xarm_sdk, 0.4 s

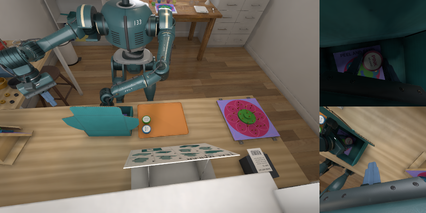R 515 -309 250, 17 17 -97, 69 -72 0, 0. L 513 -120 28, 28 -12 -95, -38 -93 1, 52. Base. Camera 929 102 774, -59 9 -80, 7 100 6
right.set_servo_cartesian([514.7, -308.9, 249.9, -179.7, -14.2, 43.7])
right.set_gripper_position(0)
left.set_servo_cartesian([513.4, -119.7, 27.7, 179.5, -17.7, -21.9])
left.set_gripper_position(400)
base.move(0.0, 0.0, 0.0)

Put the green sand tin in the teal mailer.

left.set_servo_cartesian([513.4, -119.8, 27.7, 179.6, -17.7, -21.9])
left.set_gripper_position(508)
base.move(0.1, 0.0, 0.0)
